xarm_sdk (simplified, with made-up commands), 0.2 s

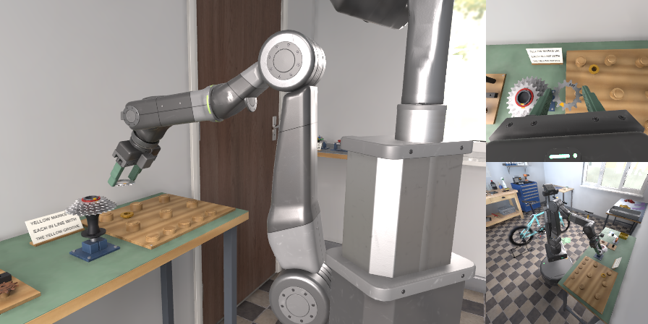R 490 307 161, 46 39 -80, 64 -77 -1, 59. Base. Camera -481 353 381, 91 -37 -19, -37 -93 0
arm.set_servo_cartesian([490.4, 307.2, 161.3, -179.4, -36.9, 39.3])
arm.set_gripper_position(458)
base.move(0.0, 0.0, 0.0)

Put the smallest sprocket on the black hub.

arm.set_servo_cartesian([467.8, 335.8, 167.9, -179.4, -36.9, 48.3])
arm.set_gripper_position(383)
